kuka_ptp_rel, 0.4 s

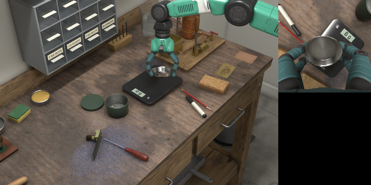R joints -62 70 41 15 75 -25, 314 601 97, -26 4 -96, 14 99 0, 71, tips 18 -48 147, 18 40 146, -18 40 146, -18 -45 147. Torso joints 922. Camera -1072 755 1153, 77 -3 -64, -6 -100 -3

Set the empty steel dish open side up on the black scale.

PTP_REL {A1 -3.03, A2 -0.04, A3 3.07, A4 -12.53, A5 -8.49, A6 -2.73}
GRIP(56.3)
